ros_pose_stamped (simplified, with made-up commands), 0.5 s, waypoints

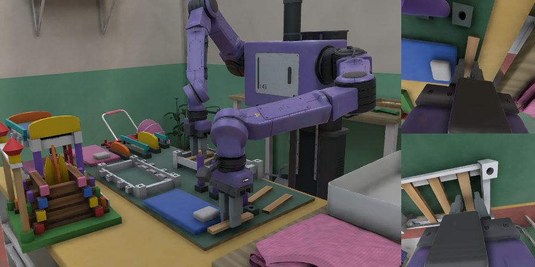R 418 -83 52, 0 0 -100, 4 -100 0, 30. L 627 317 35, 1 0 -100, 0 100 0, 20. Base. Camera 1152 918 440, -58 -78 -25, -80 60 -3
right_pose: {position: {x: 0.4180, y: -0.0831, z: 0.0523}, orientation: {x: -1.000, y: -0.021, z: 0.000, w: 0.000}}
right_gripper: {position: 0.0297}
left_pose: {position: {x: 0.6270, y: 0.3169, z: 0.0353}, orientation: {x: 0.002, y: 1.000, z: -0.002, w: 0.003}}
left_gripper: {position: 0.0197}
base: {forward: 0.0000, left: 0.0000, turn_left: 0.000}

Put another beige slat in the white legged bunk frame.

right_pose: {position: {x: 0.4180, y: -0.0831, z: 0.0643}, orientation: {x: -1.000, y: -0.022, z: -0.001, w: 0.001}}
left_pose: {position: {x: 0.5110, y: 0.3294, z: 0.1053}, orientation: {x: 0.003, y: 1.000, z: -0.001, w: 0.009}}
left_gripper: {position: 0.0000}
base: {forward: -0.0001, left: 0.0000, turn_left: 0.000}
